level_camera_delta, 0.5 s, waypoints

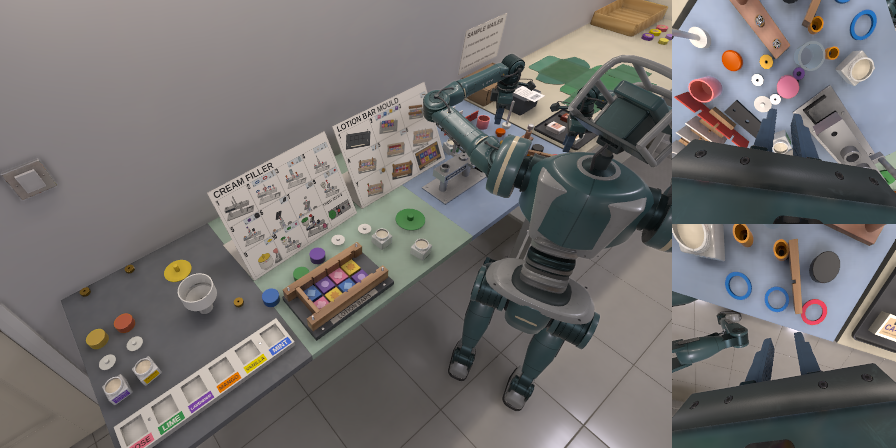R 791 945 1221, 0 100 0, 35 0 94, 30. L 568 903 1346, 0 100 -1, -26 -1 -97, 22. Base. Camera 1056, -3 73 68, 100 5 0

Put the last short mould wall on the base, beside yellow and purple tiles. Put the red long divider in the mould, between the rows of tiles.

R472526548500509500500 L439530599501434500500 B500500500
